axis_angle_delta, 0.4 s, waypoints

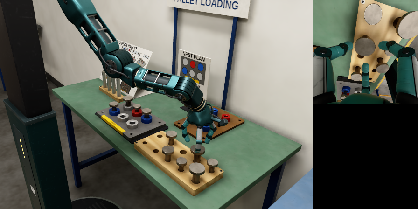R 305 -474 935, 0 0 -100, -94 34 0, 66, tips 0 -41 153, 36 21 153, -35 20 152. Base. Camera -387 -977 1511, 62 65 -45, 73 -68 1

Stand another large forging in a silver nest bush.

position: 0.3 -0.3 -2.7; rotation: 0.97 0.06 -0.22 0.1; gripper: 6.6; thumb: 0.0 0.0 0.0; index: 0.0 0.0 0.0; middle: 0.1 0.0 0.0
base: 0.0 0.0 0.0
